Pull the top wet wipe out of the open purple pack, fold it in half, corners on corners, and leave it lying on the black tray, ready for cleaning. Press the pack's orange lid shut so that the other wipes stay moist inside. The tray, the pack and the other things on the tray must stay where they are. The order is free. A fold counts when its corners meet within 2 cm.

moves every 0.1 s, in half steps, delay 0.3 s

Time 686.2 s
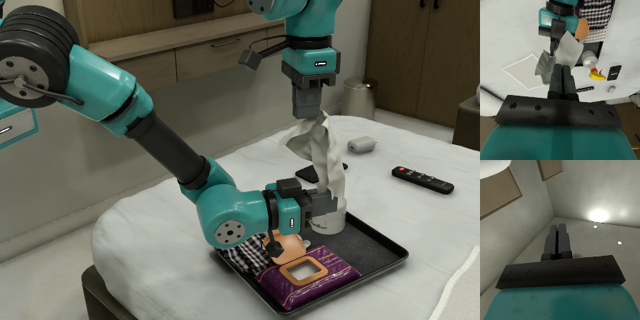C526 R537615441597499525475500597002 L522575440500600500475500597002

R502510501
R502508500
R502508500
R502508500
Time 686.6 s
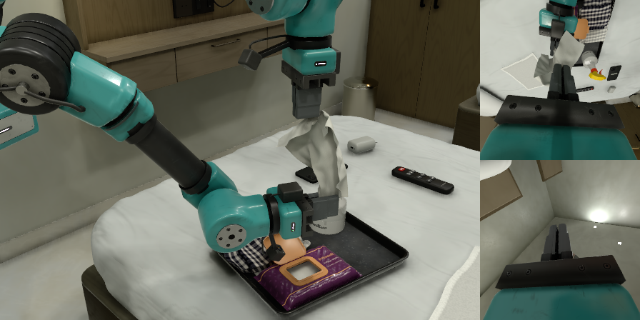C526 R538617441597499525475500597002 L522575440500600500475500597002

R502510500
R502510501
R500510502
R502508500
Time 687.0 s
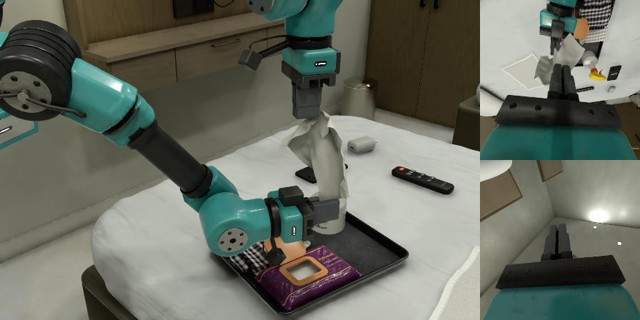C526 R539619441597499525475500597002 L522575440500600500475500597002

R502508500
R502510500
R502510500
R502510500
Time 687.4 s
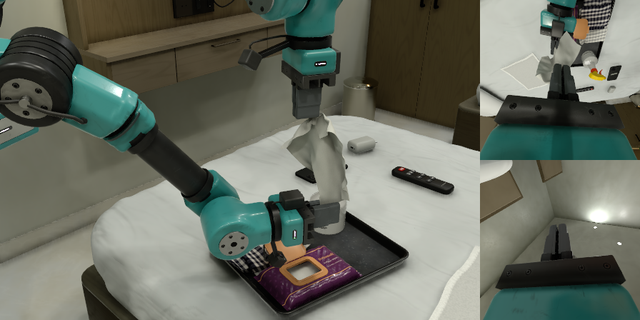C526 R539621441597499525475500597002 L522575440500600500475500597002

R502510501
R500500500 L500500500
hold
hold
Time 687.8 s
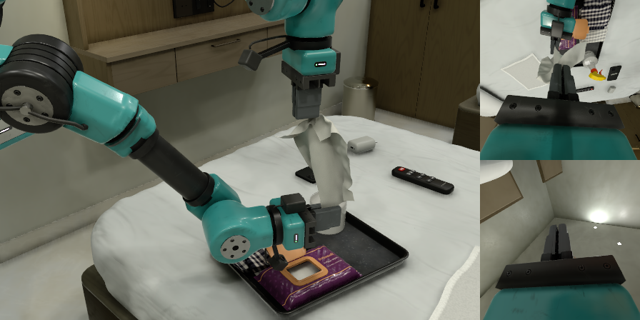C526 R539623441597499525475500597002 L522575440500600500475500597002

hold
hold
hold
hold
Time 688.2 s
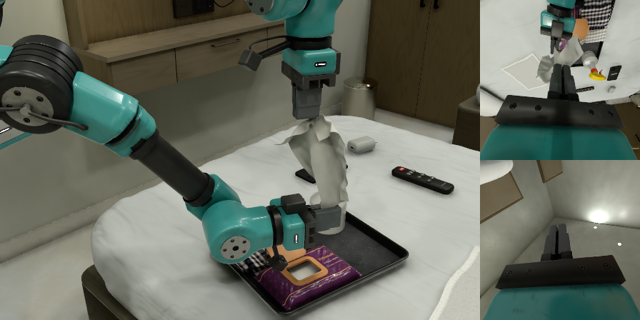C526 R539623441597500525475500597002 L522575440500600500475500597002

hold
R500500500500500500538
hold
hold
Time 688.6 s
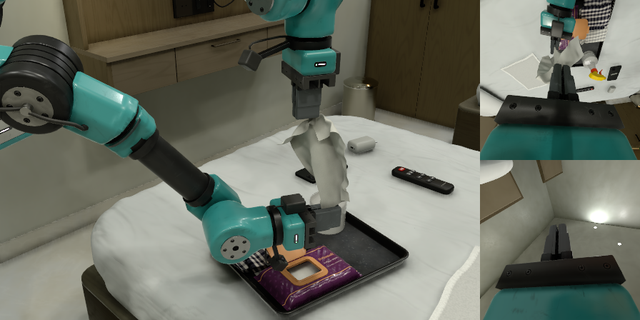C526 R539623441597499525475500597002 L522575440500600500475500597002

hold
hold
hold
R498500500500500500511
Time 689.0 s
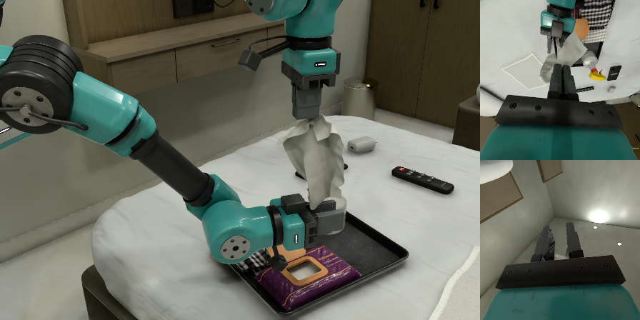C526 R539623441597499525475500597028 L522575440500600500475500597002

R485502497
R470504493500500500517
R458508489
R450508487500500500510
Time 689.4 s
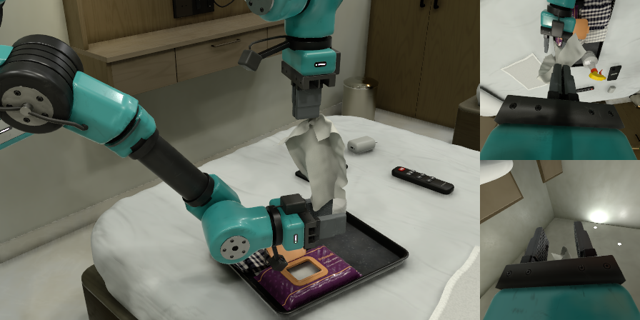C526 R539623441597499525475500597051 L522575440500600500475500597002

R443504487
R437498486500500500503
R433496485
R431492486500500500504
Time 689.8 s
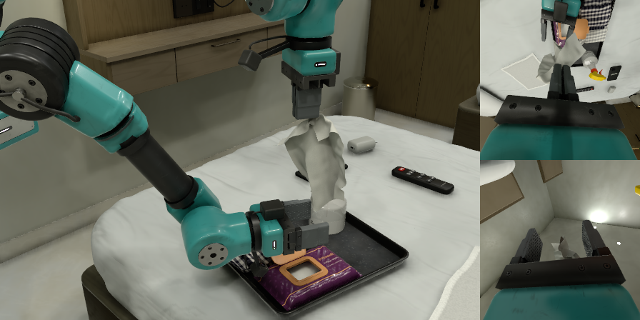C526 R529625439597500525475500597070 L522575440500600500475500597002

R430490484
R430490484500500500503
R435492487
R446494490
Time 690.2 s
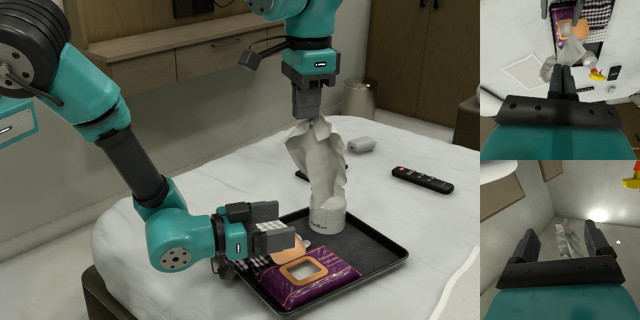C526 R514623436597500525475500597077 L522575440500600500475500597002

R466494494
R487498499
hold
hold
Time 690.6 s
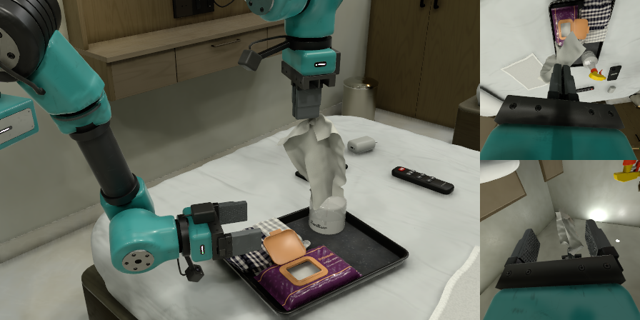C526 R500622433597500525475500597080 L522575440500600500475500597002

hold
hold
hold
hold
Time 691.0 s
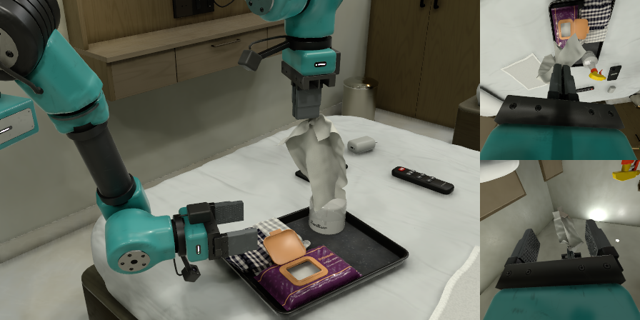C526 R500621433597500525475500597080 L522575440500600500475500597002

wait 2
R500492490500500500497 L500500500500518500500
R499484480 L500500500500538500500
R500480475 L500500500500548500500
R500480475500498500496 L500500500500550500500
R498480476 L500500500500552500500
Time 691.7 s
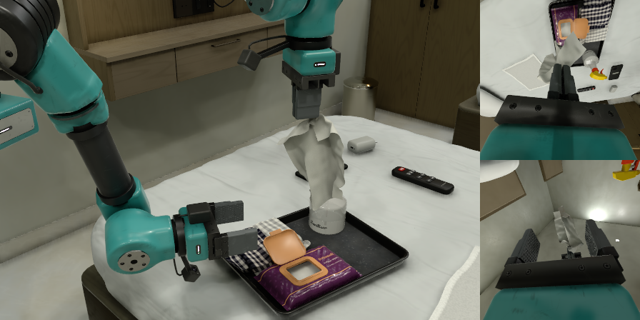C526 R500621432597500525475500597077 L522575440500600500481500598002

R498480476500500500497 L500500500500552500500
R498482476 L500500500500552502500
R499482478 L500500500500552502500
R499490488 L500500500500550500500
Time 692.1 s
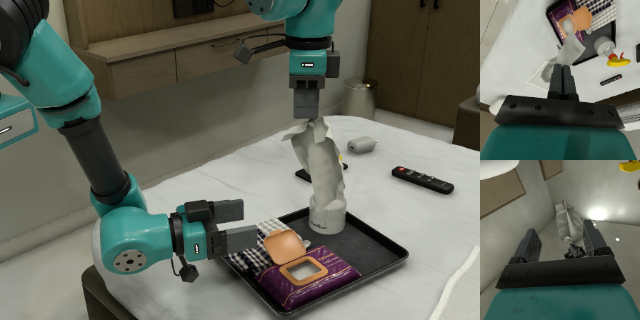C526 R499616426597500526474500597073 L522575440500600500519500598002

R501496496 L500500500500550500500
L500500500500552500500
L500500500500552500500
L500498500500552500500
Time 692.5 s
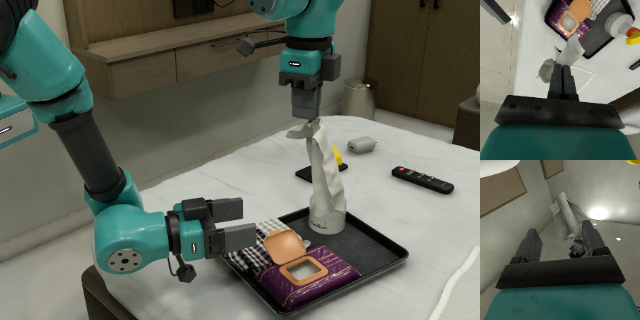C526 R499613422597500525475500597070 L522575440500600500556500583002

L500500500500552500500
L500500500500552500500
L500500500500550500500
L502500500500548500500
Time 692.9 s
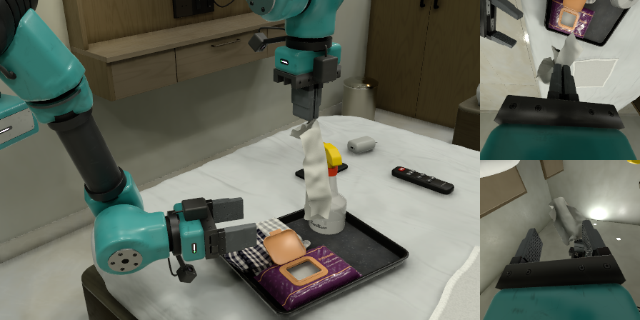C526 R499613422597500525475500597070 L522575440499600500584500555002

L500500500500542500500
L500500500500524500500
L500500500500508500500
L500500500
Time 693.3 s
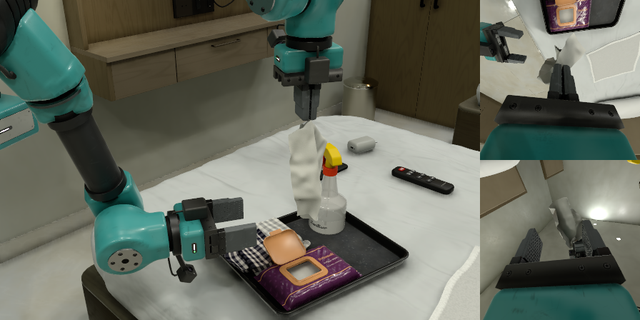C526 R499613422597500525475500597070 L522575440500600500598500519002

hold
hold
hold
hold
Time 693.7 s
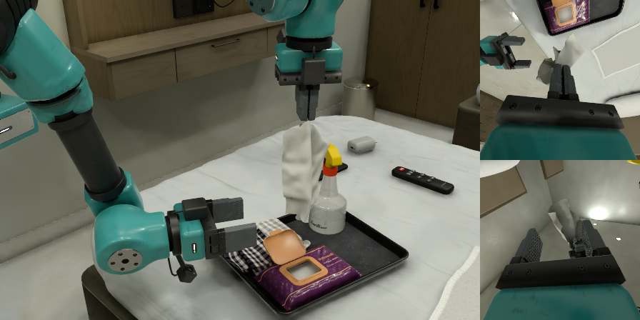C526 R499613422597500525475500597070 L522575440500600500600500508002

hold
hold
hold
hold
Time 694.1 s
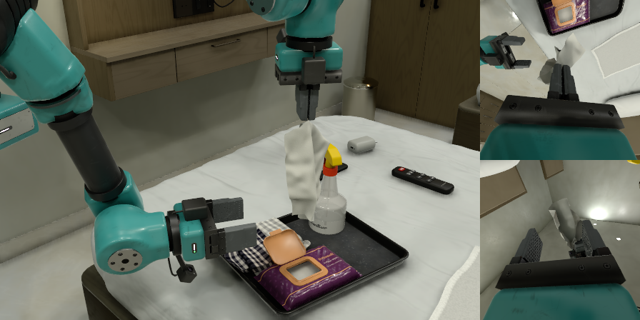C526 R499613422597500525475500597070 L522575440500600500600500508002

hold
hold
hold
hold
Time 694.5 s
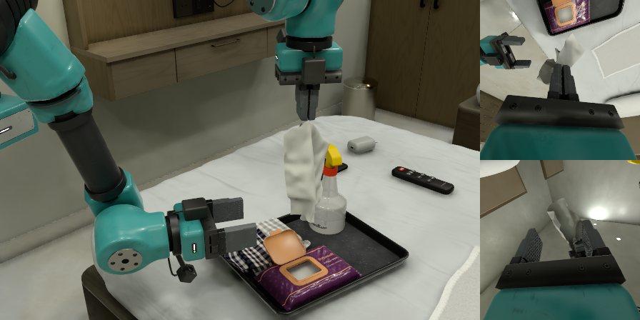C526 R499613422597500525475500597070 L522575440500600500600500508002

hold
hold
hold
hold
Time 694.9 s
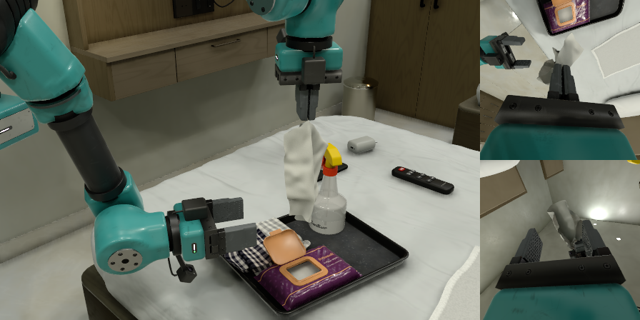C526 R499613422597500525475500597070 L522575440500600500600500508002

hold
hold
hold
hold
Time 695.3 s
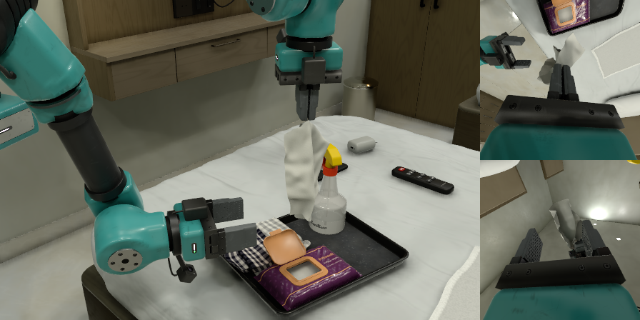C526 R499613422597500525475500597070 L522575440500600500600500508002

hold
hold
hold
hold
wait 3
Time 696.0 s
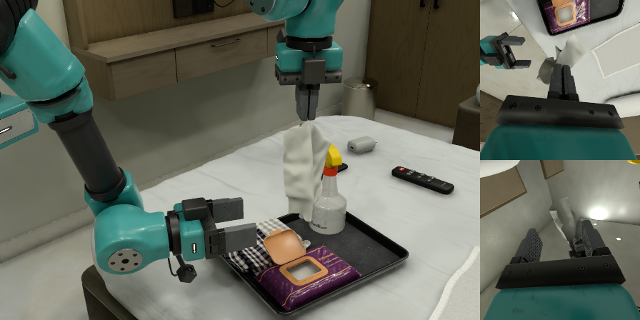C526 R499613422597500525475500597070 L522575440500600500600500508002

hold
hold
hold
hold
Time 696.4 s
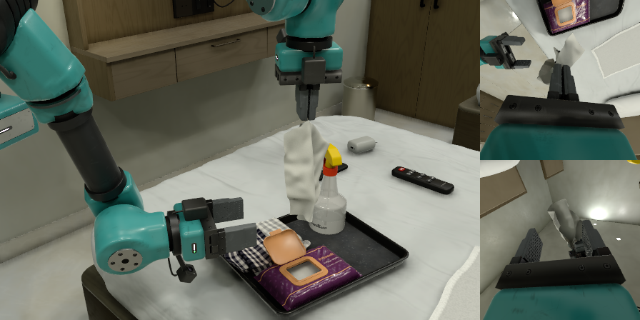C526 R499613422597500525475500597070 L522575440500600500600500508002

hold
R510498498500500500494
R519496493
R523496493
R523496493500500500494
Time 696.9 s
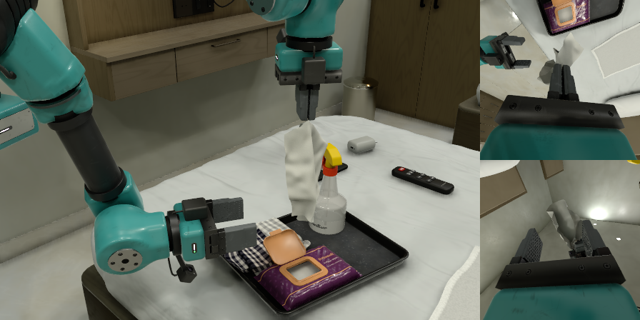C526 R499613422597500525475500597070 L522575440500600500600500508002

R524494490
R525494492500500500494
R526496496
R529498499500500500494
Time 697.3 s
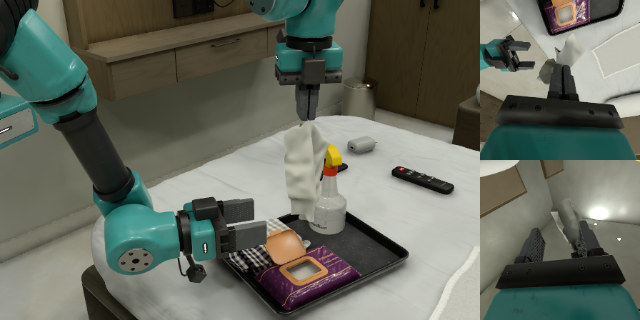C526 R504612420597500525475500597058 L522575440500600500600500508002

R530498505
R533498509500500500494
R533498509
R533500509500500500494
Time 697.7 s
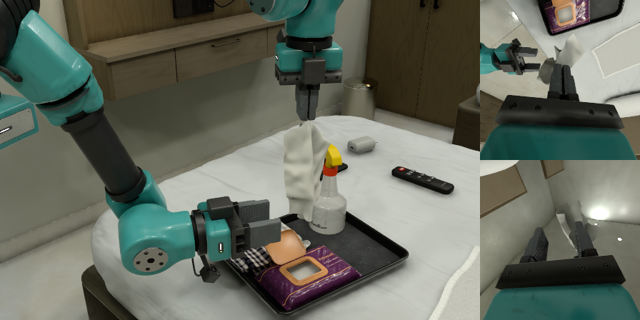C526 R510611419597500525475500597046 L522575440500600500600500508002

R530500507
R529500508498500500494
R517498504
R504500501500502500497
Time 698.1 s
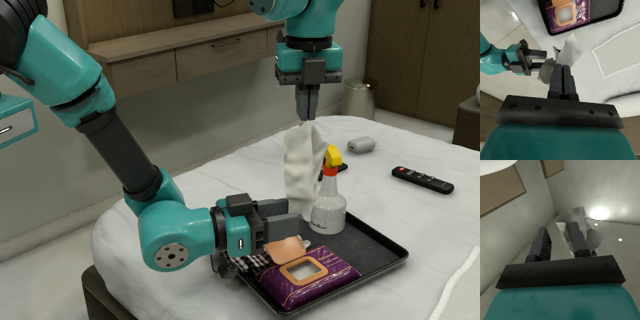C526 R518611421597499525475500597034 L522575440500600500600500508002

hold
R500500500500500500494
hold
R500500500500500500494
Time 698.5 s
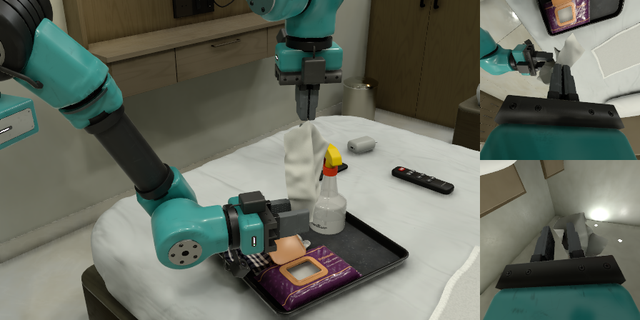C526 R521611422597500525475500597025 L522575440500600500600500508002

hold
R500500500500500500496
hold
R500500500500500500497
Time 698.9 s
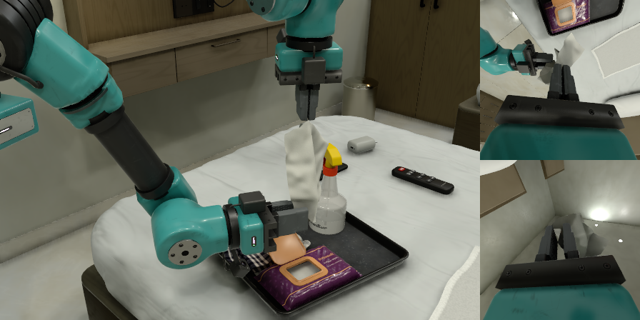C526 R521611422597500525475500597012 L522575440500600500600500508002

hold
hold
hold
hold
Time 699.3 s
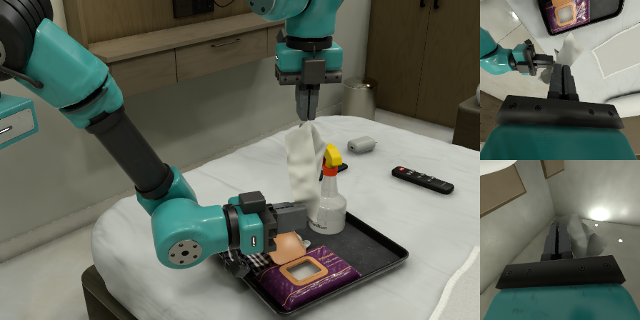C526 R521611422597500525475500597002 L522575440500600500600500508002

hold
R500502498
R497506497
R497510497
R497512497
R497510495
R497510495
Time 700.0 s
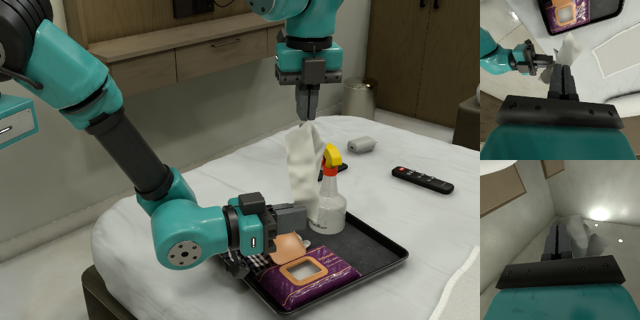C526 R521611422597500525475500597002 L522575440500600500600500508002

R499510496
R500508498
R500506498
R498506499
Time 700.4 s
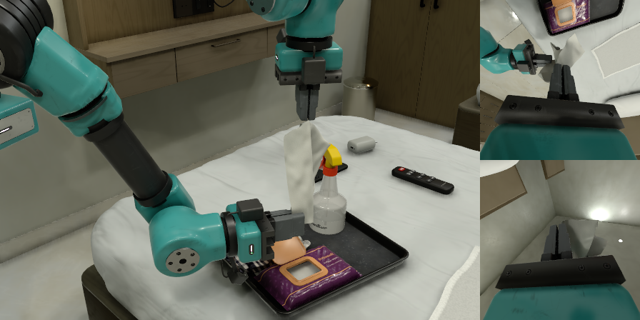C526 R520614421597500525475500597002 L522575440500600500600500508002

R498506499
R500498500 L500500500
hold
hold
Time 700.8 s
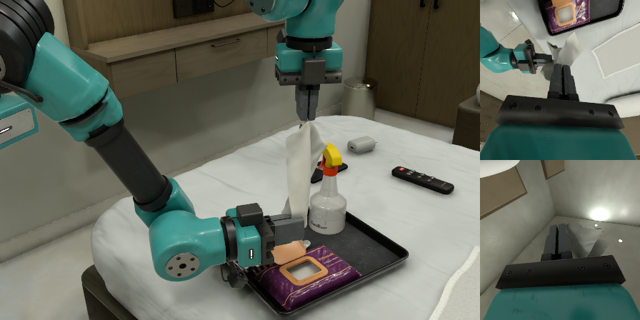C526 R520615420597499525475500597002 L522575440500600500600500508002

hold
hold
hold
hold
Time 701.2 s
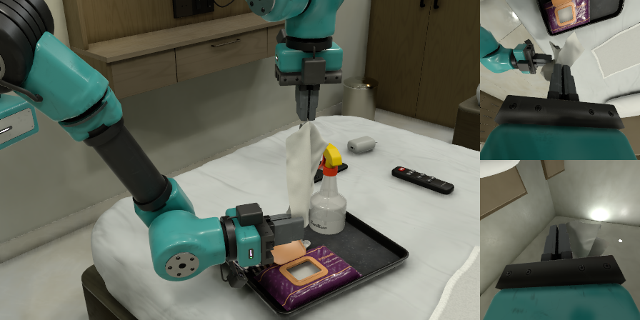C526 R520615420597500525475500597002 L522575440500600500600500508002

R500486492483500496500
R502470483463500490500
R503460479454500488500
R501460477450500487500
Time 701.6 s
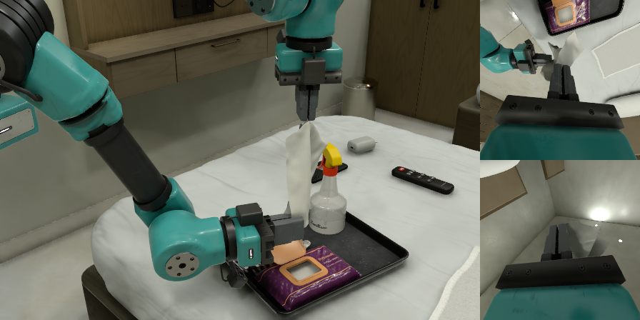C526 R520615420597500525475502597002 L522576440500600500600500508002

R503458477449500485500
R503458479449500485500
R501458479449498485500
R500458482449496485500
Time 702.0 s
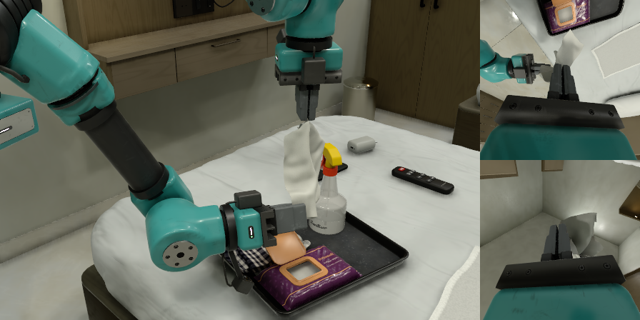C526 R521606415597500525477538589002 L522575440500600500600500508002

R500458484449496485500
R501456485451496485500
R501456485451496483500
R501456485449494483500
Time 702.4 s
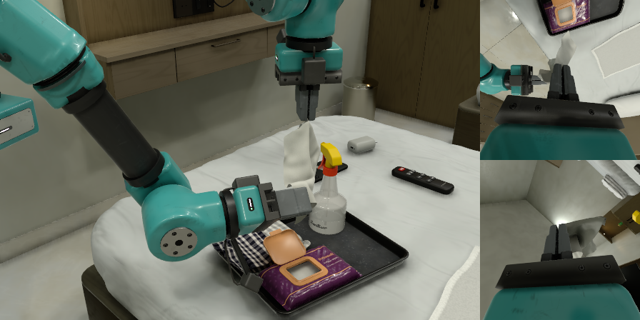C526 R521597411596499527482572567002 L522575440500600500600500508002

R501458485449494485500
R501460485451496485500
R499462488451494483500
R498470490453494482500 L500500500500500500513
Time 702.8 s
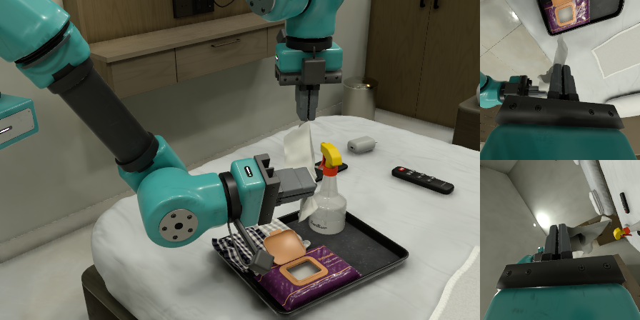C526 R521587408595499532490594534002 L522575440500600500600500508002

R497476495454494478500
R496486501453492476500 L500500500500500500522
R497492503453492474500
R495496505455492476500 L500500500500500500508
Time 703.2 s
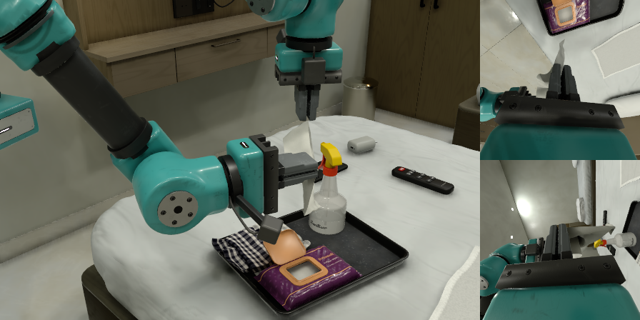C526 R521579405593499536503600497002 L522575440500600500600500508009

R495498505455492476500
R495496503455492476500 L500498502500500500503
R495498503455492476500 L502494516
R495498505455492476500 L503490532500500500505
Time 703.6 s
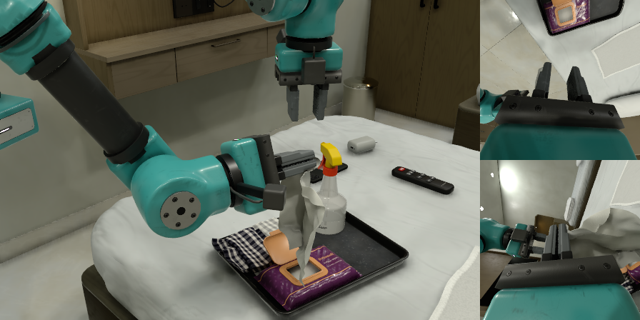C526 R520578406590495543522590463002 L522575440500600500600500508030

R495498505455494476500 L504486542
R493496506455494476500 L504486544500500500504
R493498504453494476500 L505484546
R495498503453494476500 L504486544500500500503
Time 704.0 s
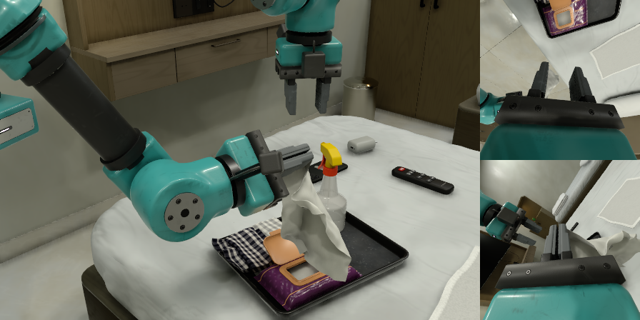C526 R519577407587495550540567437002 L523574444500600500600500508038

R497498503458494477500 L504486542
R497498503462494480500 L503488538
R498500500477496489500 L503492520
R498500500
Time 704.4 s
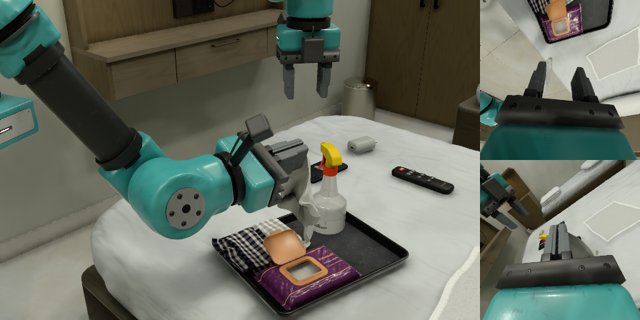C526 R517577408584498555553532421002 L524570454500600500600500508045

L500500500
hold
hold
hold
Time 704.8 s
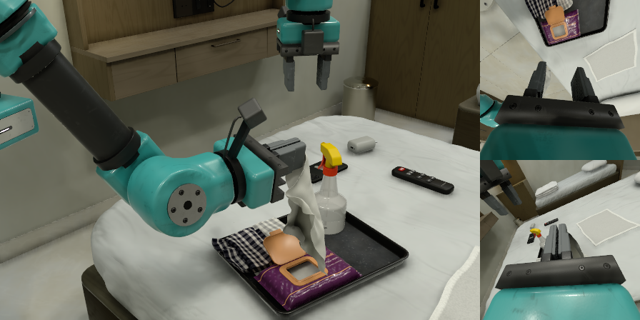C526 R517576408582500557556517419002 L524569458500600500600500508045

hold
hold
hold
hold
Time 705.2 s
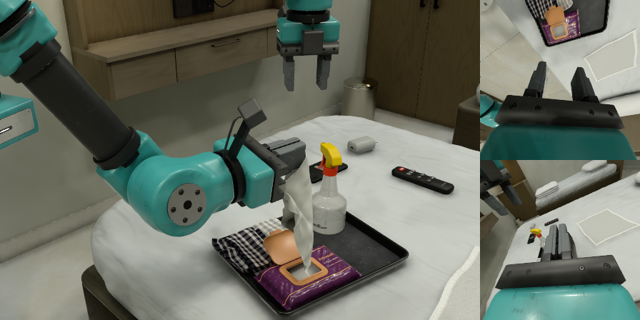C526 R517576408582500557556517419002 L524569458500600500600500508045

hold
hold
hold
hold
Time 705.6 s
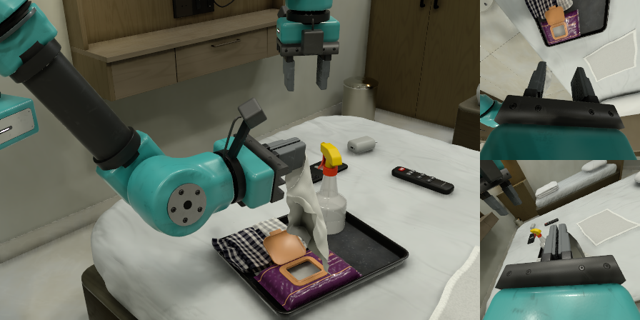C526 R517576408582500557556517419002 L524569458500600500600500508045

hold
hold
hold
hold
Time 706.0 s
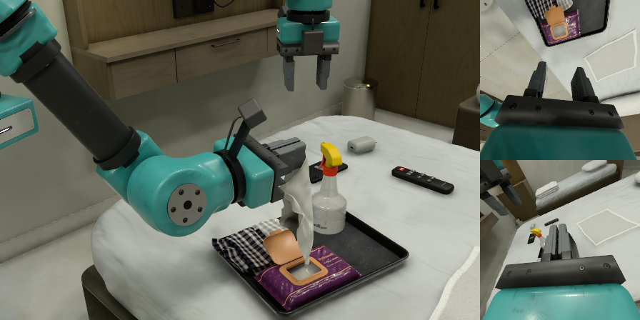C526 R517576408582500557556517419002 L524569458500600500600500508045

hold
hold
hold
hold
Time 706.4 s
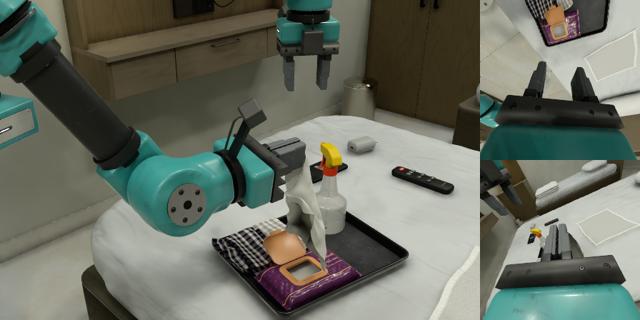C526 R517576408582500557556517419002 L524569458500600500600500508045

hold
hold
hold
hold
